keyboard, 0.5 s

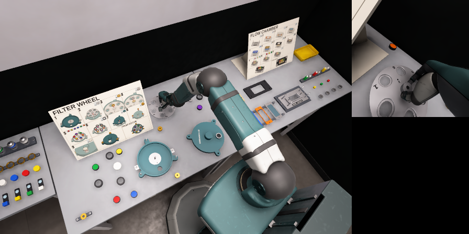R 15 1069 656, -7 100 -3, -39 0 92, 10, tips 16 29 124, 15 64 125, 6 44 64. Base. Camera 1943, 8 88 47, 100 -9 0

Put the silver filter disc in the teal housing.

> a2 s2 i12 q26 l15 x10
